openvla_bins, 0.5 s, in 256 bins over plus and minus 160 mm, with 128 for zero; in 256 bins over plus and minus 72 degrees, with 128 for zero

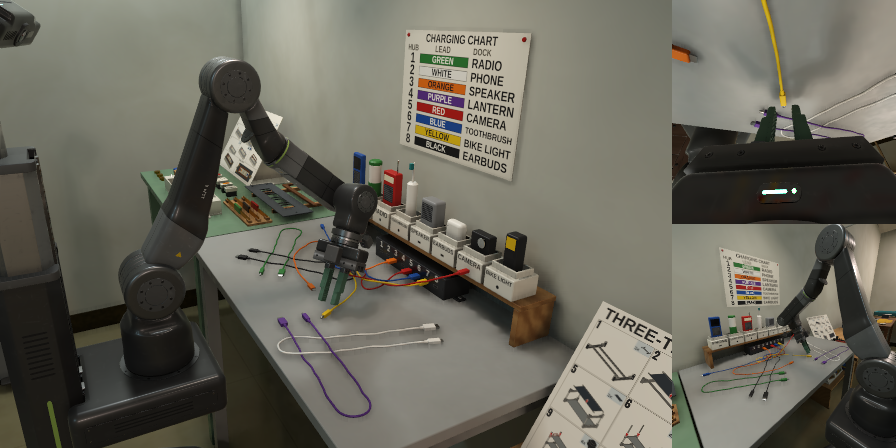R -15 163 1171, -27 96 -5, 83 21 -51, 22. Base. Camera 610, 1 -93 -36

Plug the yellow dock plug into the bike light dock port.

127 145 134 128 129 129 51 128 128 128
